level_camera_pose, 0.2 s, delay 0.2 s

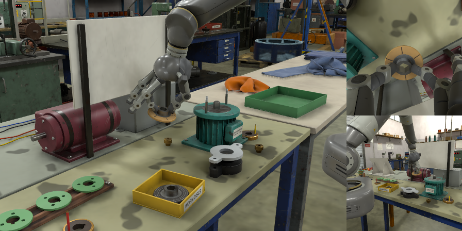R -29 327 1091, -22 96 18, -94 -16 -30, 29, tips 0 -28 175, 30 105 172, 0 24 177, -30 101 174. Camera 495, 0 31 95, 100 -1 0
R493582523478596518406484470029t500500500i500500500m500500500r500500500

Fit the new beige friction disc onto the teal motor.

R509566533477595520405483473014t500522492i500494502m500466485r500494503
